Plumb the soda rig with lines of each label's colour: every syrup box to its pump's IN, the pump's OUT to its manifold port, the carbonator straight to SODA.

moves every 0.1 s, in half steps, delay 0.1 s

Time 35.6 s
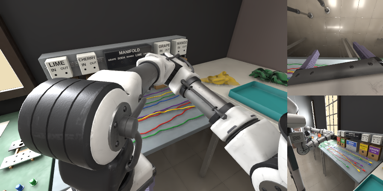C532 R488575274500600500422500437110e520539354

hold
R500496500
R500484500e500484500
R500468500e500466500
R500452500e500452500
R500444500e500448500
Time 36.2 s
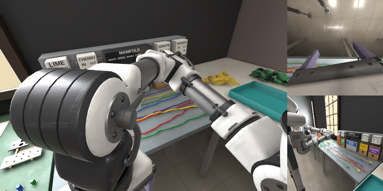C532 R488572274500600500422500437110e520536354

R500442500e499448497
R500450500e498452499
R500454500e500454500
R500456500e500454500
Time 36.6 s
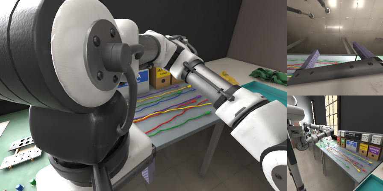C532 R488560274500600500422500437110e520526354

R500456500e500454500
R500456500e500456500
R500462500e500460500
R500474500e499468502
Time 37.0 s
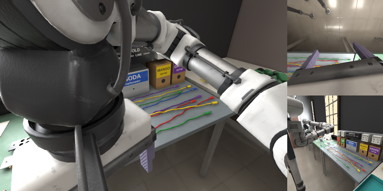C532 R488551274500600500422500437110e520516354

hold
hold
hold
hold
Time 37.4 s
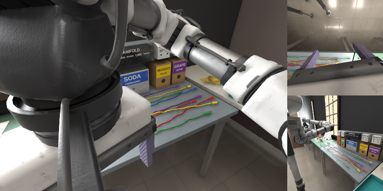C532 R488548274500600500422500437110e520512355

hold
B502501497
B508507485
B517515468
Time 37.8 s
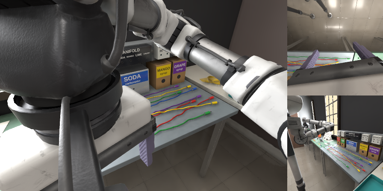C532 R488548275500600500422500437110e520512355

B527522450
B533526441
B534527439
B529524447
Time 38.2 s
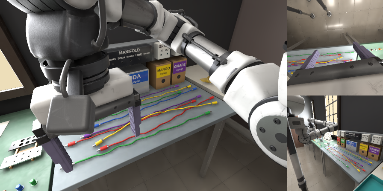C532 R481548293500600500414500449110e523512366

B521517462
B510508482
hold
hold
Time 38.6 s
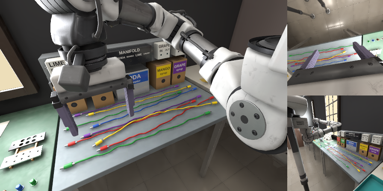C532 R478548306500600500410500457110e528512377

hold
hold
hold
hold
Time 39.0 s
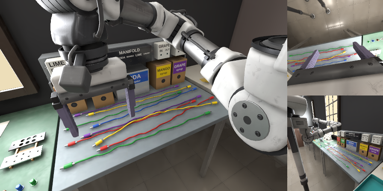C532 R478548305500600500410500457110e528512376

hold
R501500498
R502502494496504499500
R505502486489510498500e509502504
R507502478483514496500e517496504
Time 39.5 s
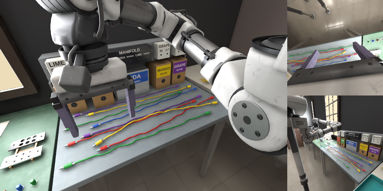C532 R479548305500600499410500457110e528513377

R510500471479520495500e523496506
R513498463473526494500e528494505
R514496454465532491500e534498506
R514490447460538487500e539496507
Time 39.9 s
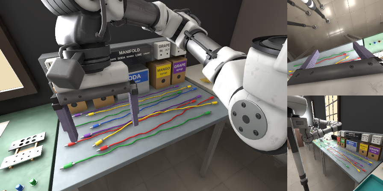C532 R480548299502599485405498470110e532512377

R511482442455546484500e542498507
R507470440453552480500e546496507
R501460438446558476500e552498506
R491448438442564472500e557496505
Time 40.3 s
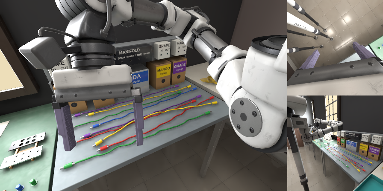C532 R483545288503590456400504500110e540511379

R478434447438570467500e561496503
R465422459434576462500e565496501
R450414473428580456500e569496499
R436408495423584453500e571494495
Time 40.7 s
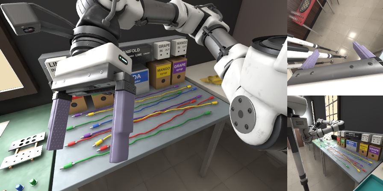C532 R479533277491565424414534539110e551509379

R422406522420586450500e571496492
R412408554417586448500e572496491
R408418585412588447500e572496486
R408432617410588448500e573492482
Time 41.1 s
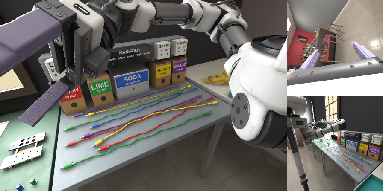C532 R464514280457527414462581545110e565507378

R418450645406590450500
R432472671403590453500
R451496689403590458500
R474518701405588462500
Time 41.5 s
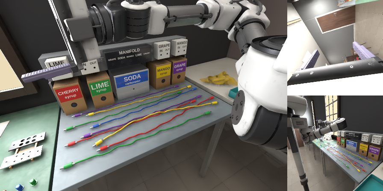C532 R448503308416502446509599490110e580506374

R501540704407588466500
R531558700411590471500e559490467
R557574686416588477500e555490465
R581584669423586481500e552488463
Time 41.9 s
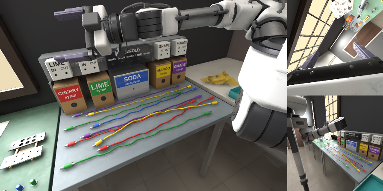C532 R447510348400508502504568427110e592505368

R597588649429584483500e545490466
R608588625435582485500e537490470
R615586601443576488500e535490470
R618580578452570489500e533490469
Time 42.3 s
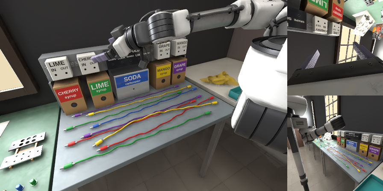C532 R465527379418532547460526412110e602504361

R616572557458564491500e530490470
R606564541465558491500
R593552527471550492500
R578542517477542494500
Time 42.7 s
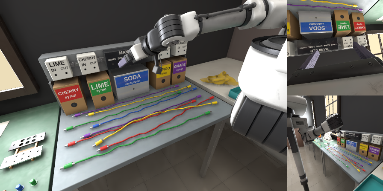C532 R486541391443552563428506431110e609502356

R564532510483532493500
R547522506489522495500
R528514502492514497500
R512506501
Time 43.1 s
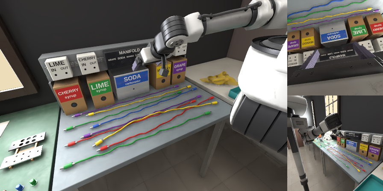C532 R502550394465565567411500454110e612502353

hold
hold
R511482476477502487480e496508509
R524464451454502476460e487518523
